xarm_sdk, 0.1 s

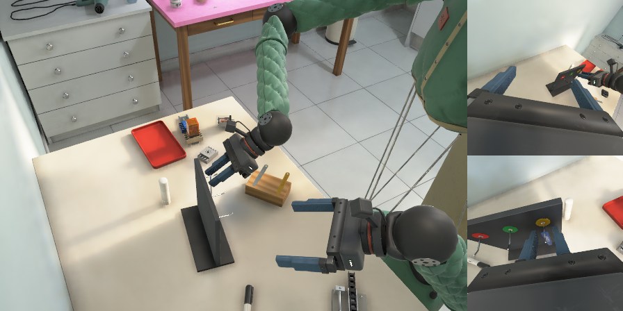R 734 327 157, 73 32 -61, 40 -92 0, 30. L 546 624 358, 90 -20 -39, -21 -98 0, 110. Camera 613 1042 939, 6 -71 -70, -99 -11 2
right.set_servo_cartesian([733.5, 327.0, 156.8, 180.0, -52.4, 23.5])
right.set_gripper_position(229)
left.set_servo_cartesian([546.3, 624.4, 358.4, -179.7, -67.1, -12.6])
left.set_gripper_position(850)

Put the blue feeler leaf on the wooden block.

right.set_servo_cartesian([733.9, 326.8, 157.0, 179.9, -52.3, 23.0])
right.set_gripper_position(74)
left.set_servo_cartesian([546.5, 624.2, 358.5, -179.6, -67.1, -12.7])
